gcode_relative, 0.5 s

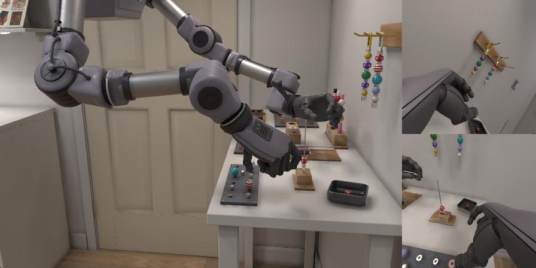R 492 -392 67, 2 44 -90, 98 -17 -6, 43, tips 15 4 124, 24 80 115, 5 43 74, -11 40 66, -27 38 59. L 619 -186 142, 0 -98 -19, -95 6 -29, 21, tips 15 -29 125, 22 -65 126, 5 -65 125, -12 -65 122, -32 -65 109. Base. Camera 481 -1140 338, -17 95 -25, 99 17 -2

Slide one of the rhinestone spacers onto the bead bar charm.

T1 G91 G1 X-31.4 Y-34.1 Z-8.5 A0.0 B0.3 C5.9 S16.4
T1 M100 (thumb) 0.2 17.5 -13.1
T1 M100 (index) -1.1 -16.1 -1.3
T2 G91 G1 X0.0 Y0.0 Z0.0 A0.0 B0.0 C0.0 S20.4
